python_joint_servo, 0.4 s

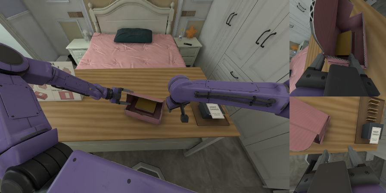R joints 118 25 70 115 -59 -95 83, 447 -53 229, 30 -12 -95, 49 -83 26, 64. L joints 139 43 -4 114 -127 40 -33, 500 238 139, 44 -72 -53, -75 3 -66, 72. Torso joints 804. Base. Head 16 52. Camera 122 21 684, 60 18 -78, 28 -96 0
right.servo_j([2.063, 0.445, 1.225, 2.014, -1.035, -1.650, 1.450])
right.gripper.move(0.064)
left.servo_j([2.423, 0.744, -0.072, 1.985, -2.225, 0.702, -0.568])
left.gripper.move(0.072)
torso.move(0.804)
base.move(0.000, 0.000, 0.000)
head.move(0.287, 0.900)

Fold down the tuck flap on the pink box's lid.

right.servo_j([2.013, 0.355, 1.354, 1.802, -0.929, -1.727, 1.022])
right.gripper.move(0.065)
left.servo_j([2.418, 0.745, -0.069, 1.983, -2.224, 0.701, -0.571])
left.gripper.move(0.068)
